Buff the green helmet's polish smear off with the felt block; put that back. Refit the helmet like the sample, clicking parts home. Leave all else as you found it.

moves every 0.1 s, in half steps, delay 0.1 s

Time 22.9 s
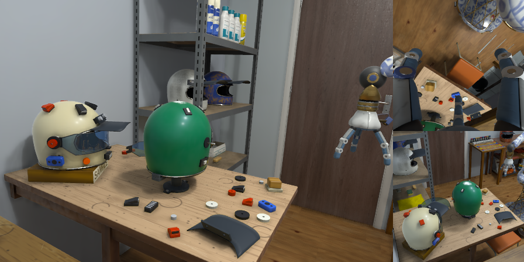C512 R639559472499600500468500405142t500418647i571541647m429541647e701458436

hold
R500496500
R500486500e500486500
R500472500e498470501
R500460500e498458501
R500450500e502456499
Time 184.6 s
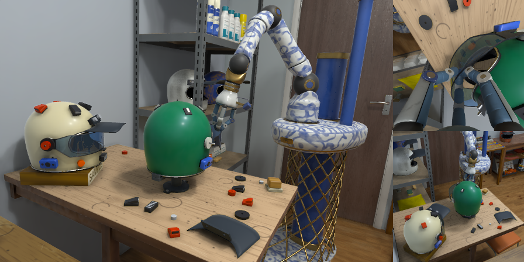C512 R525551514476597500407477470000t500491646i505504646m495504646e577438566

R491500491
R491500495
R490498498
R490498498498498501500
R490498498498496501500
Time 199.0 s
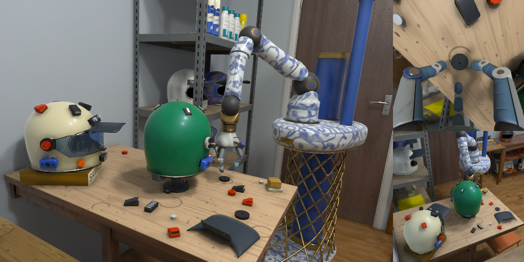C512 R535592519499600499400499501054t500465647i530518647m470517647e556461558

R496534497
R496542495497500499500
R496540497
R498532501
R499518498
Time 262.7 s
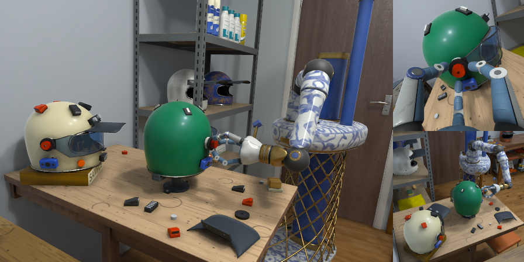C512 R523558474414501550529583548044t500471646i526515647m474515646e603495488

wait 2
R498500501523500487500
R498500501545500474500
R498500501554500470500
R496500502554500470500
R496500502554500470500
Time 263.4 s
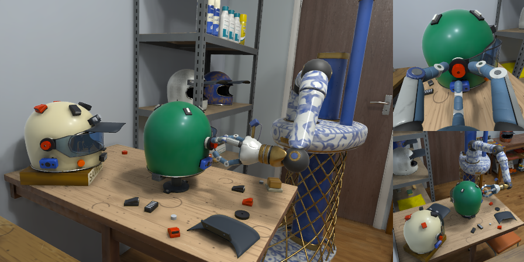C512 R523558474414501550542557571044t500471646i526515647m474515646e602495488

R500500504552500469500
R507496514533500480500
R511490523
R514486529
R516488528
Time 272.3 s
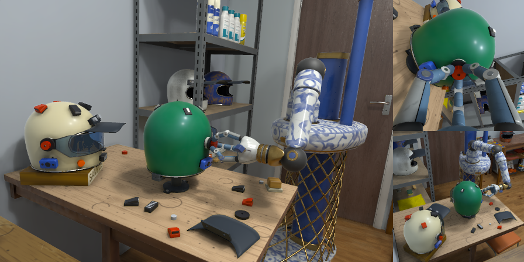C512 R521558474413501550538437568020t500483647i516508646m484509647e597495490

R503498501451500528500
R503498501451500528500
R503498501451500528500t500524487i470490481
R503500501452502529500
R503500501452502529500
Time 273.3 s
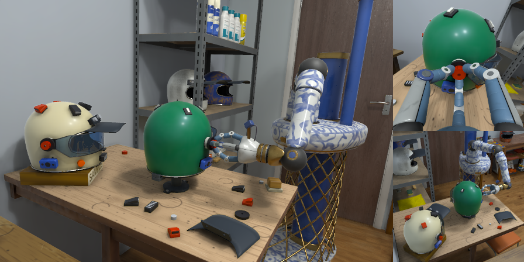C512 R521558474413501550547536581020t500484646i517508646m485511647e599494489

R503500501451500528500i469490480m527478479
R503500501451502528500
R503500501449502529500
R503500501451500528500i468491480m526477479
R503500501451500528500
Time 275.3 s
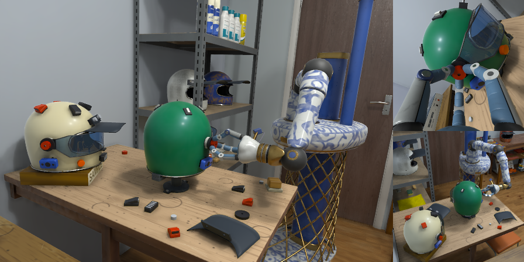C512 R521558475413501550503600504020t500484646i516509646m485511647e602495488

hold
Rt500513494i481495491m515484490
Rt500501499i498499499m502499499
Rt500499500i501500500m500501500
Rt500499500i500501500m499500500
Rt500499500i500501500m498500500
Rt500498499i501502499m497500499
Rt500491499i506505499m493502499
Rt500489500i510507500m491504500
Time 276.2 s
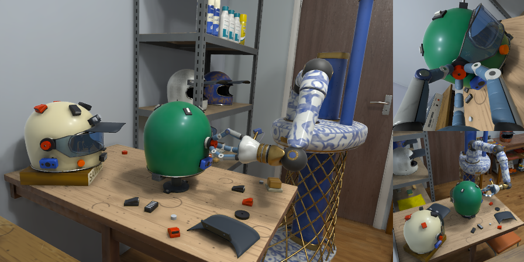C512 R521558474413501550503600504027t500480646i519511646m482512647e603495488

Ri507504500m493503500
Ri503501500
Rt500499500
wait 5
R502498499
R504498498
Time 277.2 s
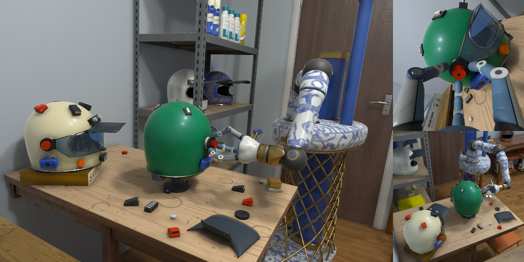C512 R521558474413501550503600504045t500470647i527515646m474515647e602495488

R507500497
R511500495
R511500495
hold
R502500499
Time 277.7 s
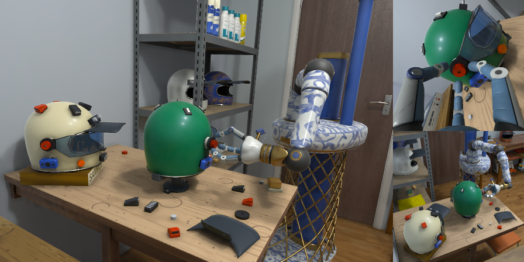C512 R524557473413501550503600504045t500470647i527515646m474515647e603495488

hold
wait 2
R505502497505498496500
R511504495512498488500t500505498i494497498m507496498
R523510491521494479500t500502500i499499500m502499500
R531516490530492470500t500504499i496498499m504497499
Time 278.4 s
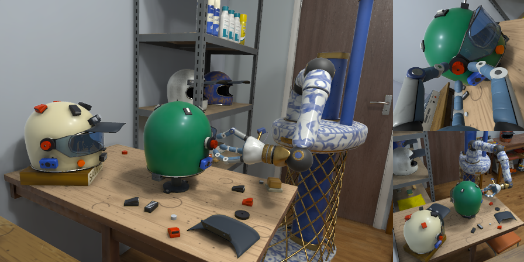C512 R525558472413503548509599510039t500472646i524514645m477514646e604494488

R536520492536490468500t500509497i489493496m511493495
R538522495538488464500t500501500i499499500m502499500
R536522501538488464500t500497502i503502502m496502502
R535524503539486466500
R533526509539486466500t500497501
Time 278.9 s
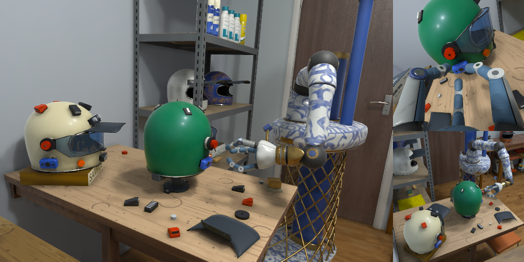C512 R535564471410516542535583544034t500474646i522512646m479512646e606489488

R533528513541486465500
R530528517539484466500
R528530518539484466500
R526530521540484468500
R525534524540482468500
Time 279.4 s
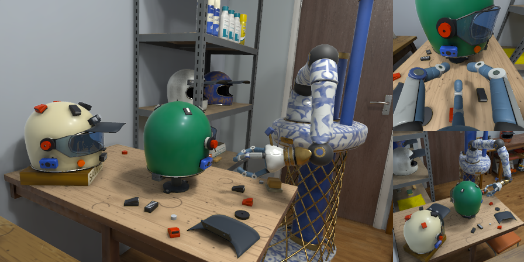C512 R543573474411529536546548575039t500472647i524514647m476513647e606484490

R524534526540482468500
R522534527540482468500
R516534528540482468500
R514534529539482466500
R509534529539482466500
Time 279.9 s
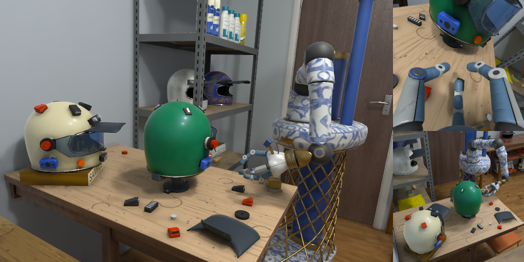C512 R549582481416542534538503592039t500472647i524514647m476513647e604481491

R506532526537480467500
R502532523536480468500
R501528520532482469500
R497520512525486477500
R496512506515492486500
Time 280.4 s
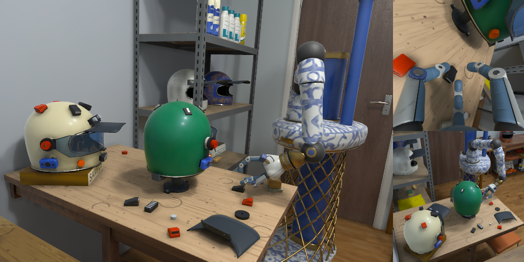C512 R550591487423554535517464592039t500472647i524514647m476513647e597481493

R497506504506496493500
hold
R500498500500500500500
hold
hold
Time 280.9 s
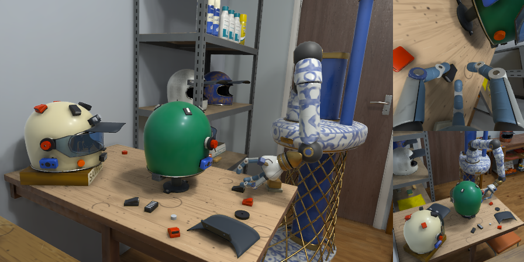C512 R550592488425555535512459590039t500472647i524514647m476513647e595481494

hold
R498506505500498500500
R496514511500496500500
R493524519500494500500
R491534522500494500500
R490532516
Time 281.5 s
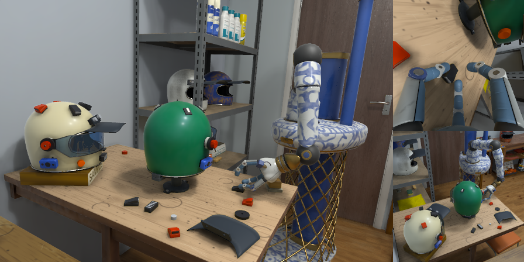C512 R549596491424555533509459591039t500472647i524514647m476513647e595483494

R491524509
R495516504
R496508502
hold
hold
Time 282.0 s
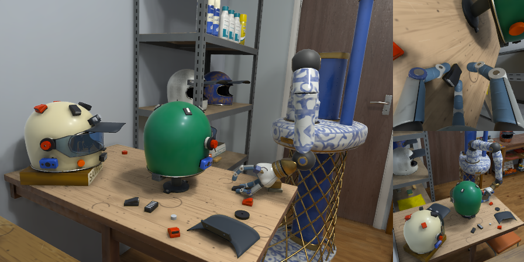C512 R547601492423555532509459591038t500473646i524514647m476513647e594488493

hold
Rt500504501i495497500m505497500
R501500502t500510501i490494500m510495500
Rt500503499i495497498m505497498
Rt500508496i490494495m511493494
Rm510492494
Rt500506497i497498498m505494497
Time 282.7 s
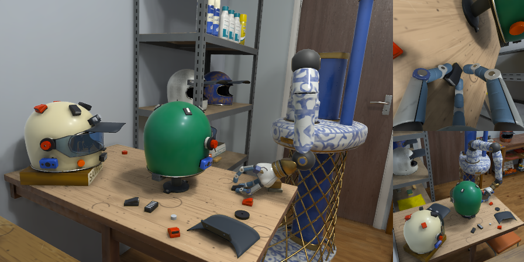C512 R547601493423555532509459591026t500477647i516509645m482512646e594488493

Rm503492498
R500498500
R500496500
R503490496
R508474489
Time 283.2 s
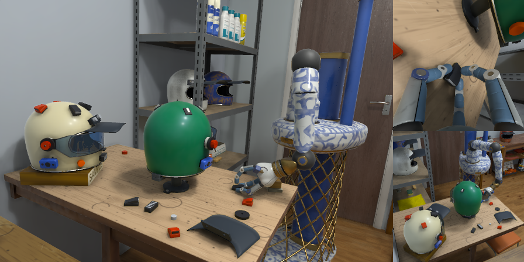C512 R547601492423555532509459591023t500477646i512507643m482512646e594487493

R513460481
R512462479m504492497
R507470481
R504484489
hold
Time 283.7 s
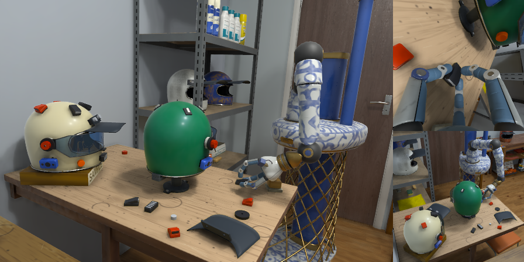C512 R549593488423555532509459591024t500477646i512507643m482512646e596481494

hold
hold
R497486504500496504500
R494470507501492511500m504491497
R493444512504484518500
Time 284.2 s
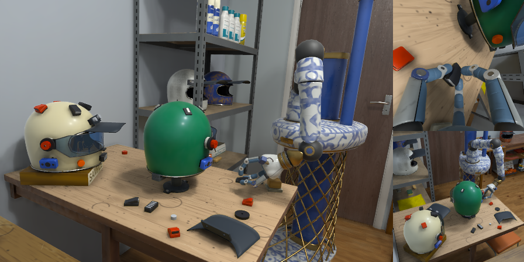C512 R549590488421554531508459591024t500477646i512507643m481512646e596480494

R487420515506478526500t500506498i499500500m505491496
R482406518506476531500t500508497i497499499m508490495
R479400517506476531500t500510496i496498498m510489494
R476400514507476530500t500511495i495497497m512488493
R473400513506476531500t500513495i494496497m513487492
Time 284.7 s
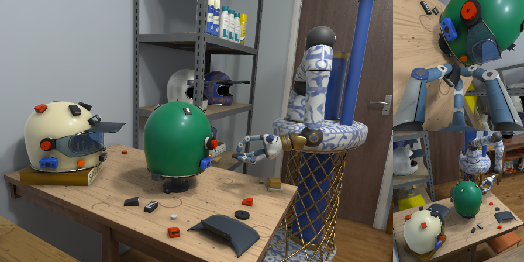C512 R545567492407532515499456590022t500477646i510506642m481511646e605468496

R468400513505474529500t500514494i494496497m515486491
R464404513504476527500m514485491
R458406513503476525500i498499499
R451408514500476524500
R445414520498478523500
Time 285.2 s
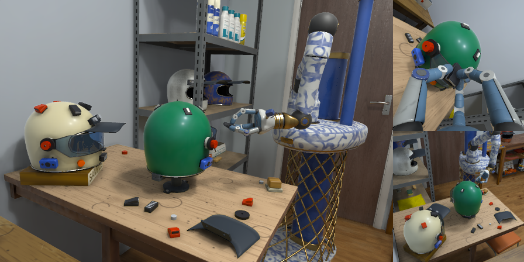C512 R535540495401509493490452587016t500478645i504502639m483512646e608456503

R437424526497478521500m512483491
R429440532496480520500
R428456534494482516500
R445476528496486511500
R465488519497492508500
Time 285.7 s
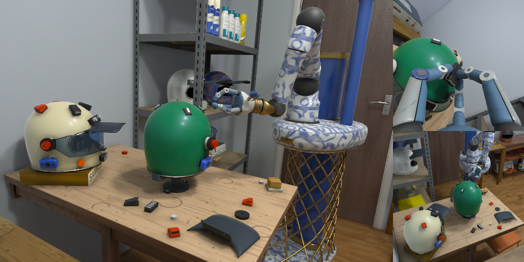C512 R517523501403491476483453586016t500478645i504502639m483512646e600451511

R485494510t501511495i502501501m509484493
R495498503t501507497i508504504m503489496
Rt501505498i509505505m502491498
hold
Rm505492497
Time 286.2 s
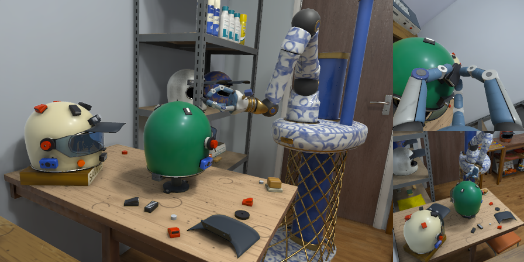C512 R514522503404488474482453586023t500478646i511506643m479511646e596452511

Ri501501500
hold
hold
R500502500502498499500
R497506499
R492512497503500496500
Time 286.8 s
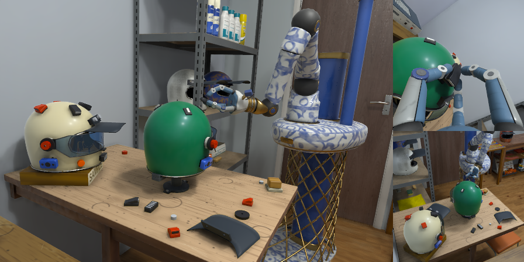C512 R514523503404489473481452586024t500478646i513507643m479511647e596452511

R489516496505500496500
R490514498505500496500
R490512498t501505498m507493496
R492510497
R495508498
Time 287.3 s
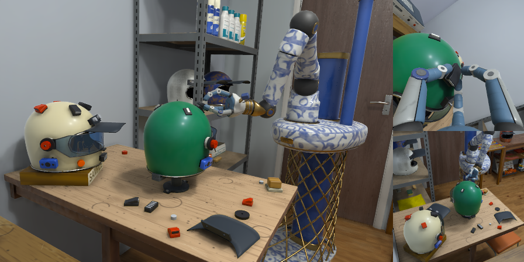C512 R511527502404492473480451585024t500477646i513507643m479511646e595454511

R497504499
R499502498
hold
R500500500
hold
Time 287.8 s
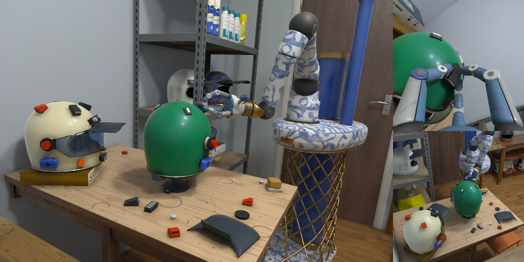C512 R511528502404492473480451585024t500477646i513507643m480512646e594455510

hold
R500502500t501509497i495497498m511489494
R500504500t501512495i491495495m515486491
R497508499m515486491
R496514500t501515494i492495495m517483489
R495516498t501517492i492495495m519480486
R493520499502500499500t501520491i489494493m521477484
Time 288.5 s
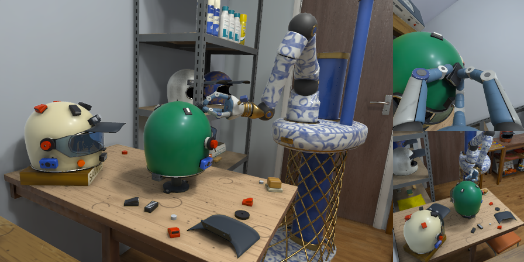C512 R510529502404492473480451585016t500479645i505503639m484514645e593456509

R493520499t501522489i485491489m523474481
Rt500525486i482489486m529477477
R494518501t500527484i479486482m532475473
Rt500526484
hold
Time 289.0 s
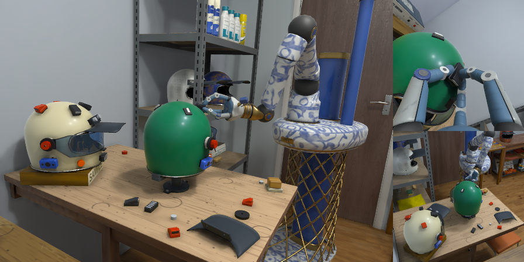C512 R510529501404490472480451585015t500482645i506506640m490517644e592458508

hold
R495506503t500513494i489492492m516486490
R497496504t500500501i499500500m501500500
R500492504t500499500i501501500m499500500
R503490505t500499500i503501501m499501500
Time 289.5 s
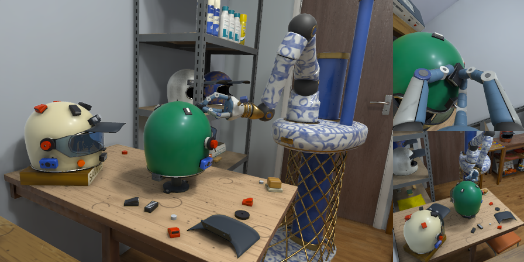C512 R510529501404492473480451585016t500480646i505505640m489518644e593457509

R507488506t500499499i503502501m498501500
R510486506t500499499i503502501m498502500
R514486507t500499498i503502500m497502500
R513488505
R510492502i502501500
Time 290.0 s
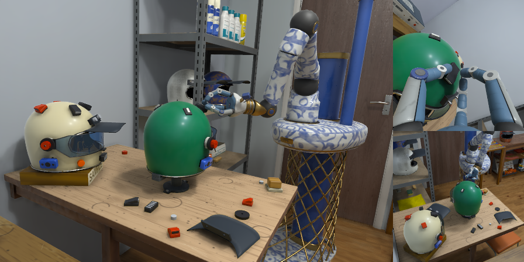C512 R513526503404492473480450584023t500477645i509508641m487520644e595453511

Rt500499501i508503503m495498501
Rt500498502i510504505m493495502
Rt500497502i510504505m493495502
R498498501t500495501i509504503m493498501
R497488499499502498500t500494500i508504501m493500500
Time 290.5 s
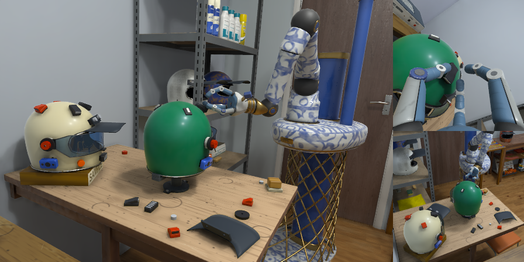C512 R514525503404492473480450584034t500474646i519512646m479515646e596452512

R491476495496504497500t500496500m495501500
R483456488496504495500
R471438481495506494500
R462426472m499500500
R457424465500500500500i501500500
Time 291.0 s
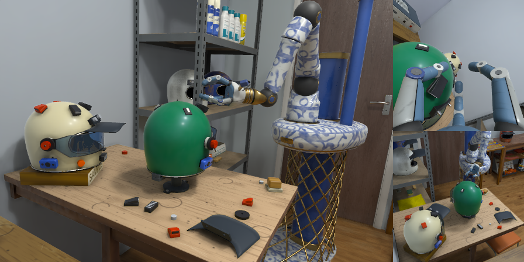C512 R509514500403495477481454587045t500469646i526516646m474516646e600444519

R457428465504496503500
R460434472504494505500
R471450481504494505500
R483470488504496505500
R493488494
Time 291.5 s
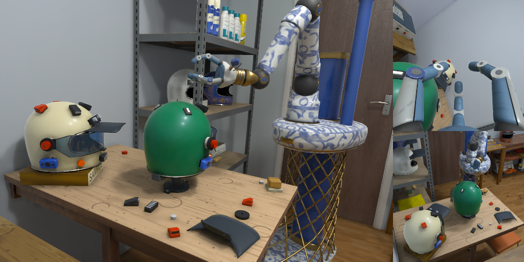C512 R499498492404493473480451585046t500469646i527516646m473516646e603436528

R499496498
hold
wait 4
R500502500
hold
hold
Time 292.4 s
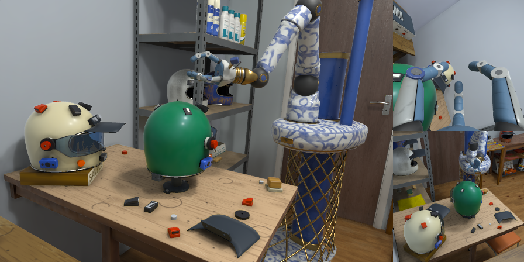C512 R499497492404492473480450584046t500469646i527516646m473516646e603436528

hold
B502499499
B507498497
B514495493
B521492489
B528490486
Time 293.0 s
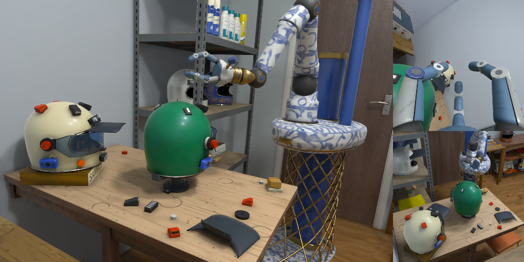C512 R495497492404492474481450584046t500469646i527516646m473516646e599436527

B534488483
B538486481
B540485480
B542484479
B543484478
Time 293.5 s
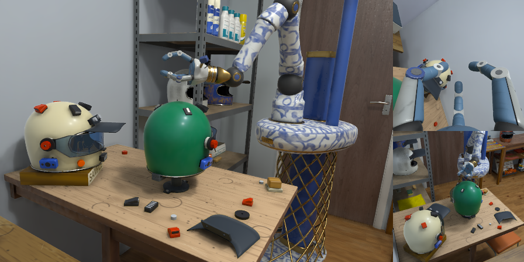C512 R472497495402492480486450585046t500469646i527516646m473516646e578436524

B542484479
B539485480
B536487482
B531489485
B525491488
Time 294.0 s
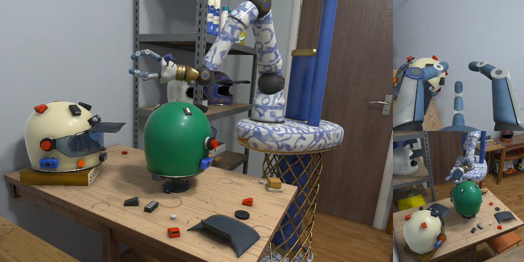C512 R444497501401492487493450586046t500469646i527516646m473516646e552436521

B518493491
B511496494
hold
R502498499
hold
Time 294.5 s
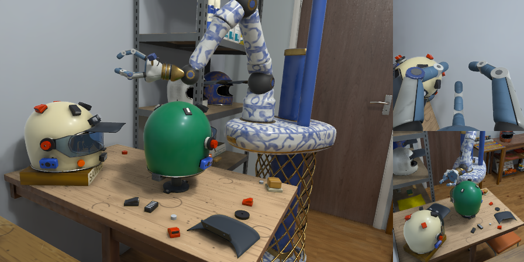C512 R433497503401492490495450586046t500469646i527516646m473516646e542436521

hold
hold
R510500489t500503500i497498500m503498500
R524500475503500496500t500503499i496497499m504497499
R545500454504498494500t500512496i485491494m515491494
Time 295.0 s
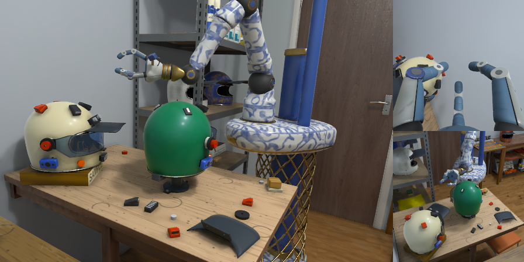C512 R434497502401492490495450586045t500470646i526515646m473516646e543436520

R563500437505496491500t500501500i499499500m501499500
R577502428507496488500t500507498i491495497m509495497
R583504427508496485500t500495502i506504503m494504503
R588510434507496483500t500496502
R590514437509496482500
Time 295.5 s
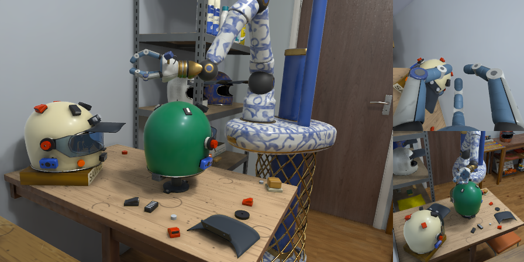C512 R451498486401502487488446583026t500477644i517510644m482510644e553432522

R591516444510494480500
R594522451509494478500
R598528460510494475500
R598534469511492472500
R595540477513492472500
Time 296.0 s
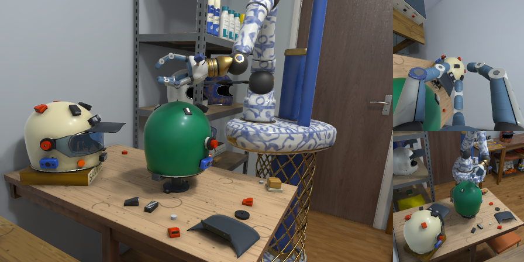C512 R477504472404523483473443577039t500472647i523514646m476514646e563428527

R595546486514492469500
R593552491512492465500
R590556499513490463500
R586562503513490463500
R581570508514490460500
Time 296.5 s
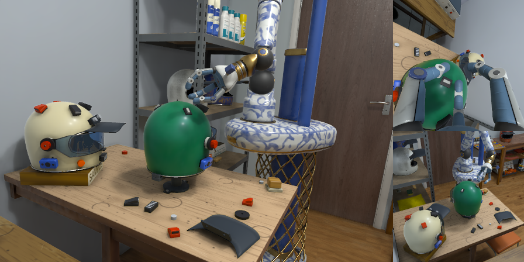C512 R503517468416551479450445567039t500472647i523514646m476514646e569425533

R576576510513490458500
R572578512512490456500
R565582511512490456500
R561586511512488455500
R557592508511488453500
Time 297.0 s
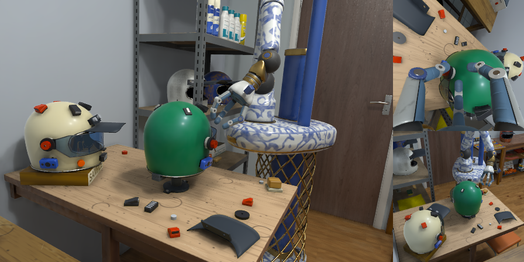C512 R524538470442579480426460555039t500472647i524514646m476514646e569425533

R554594506511490453500
R547598502509490454500
R543602497508488452500
R537604494508488452500
R535606490506490453500
